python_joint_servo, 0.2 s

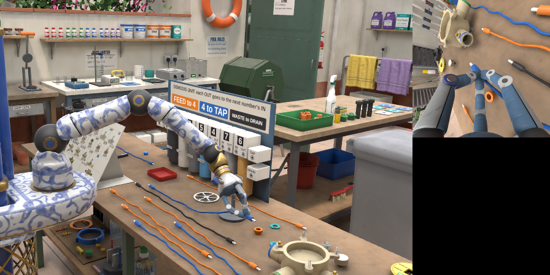R joints 23 61 -22 71 -52 36 -74, 509 -534 103, -8 -79 -61, 6 60 -80, 2, tips 0 -9 145, 6 2 148, -11 2 148. Torso joints 517. Base. Camera -481 -1533 741, 61 75 -26, 78 -62 4
arm.servo_j([0.408, 1.069, -0.377, 1.245, -0.915, 0.632, -1.294])
arm.gripper.move(0.002)
arm.move_thumb(0.000, -0.009, 0.145)
arm.move_index(0.006, 0.002, 0.148)
arm.move_middle(-0.011, 0.002, 0.148)
torso.move(0.517)
base.move(0.000, 0.000, 0.000)

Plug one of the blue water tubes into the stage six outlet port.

arm.servo_j([0.407, 1.058, -0.377, 1.253, -0.918, 0.626, -1.300])
arm.gripper.move(0.000)
arm.move_thumb(0.000, -0.006, 0.144)
arm.move_index(-0.003, -0.002, 0.143)
arm.move_middle(0.000, 0.000, 0.142)
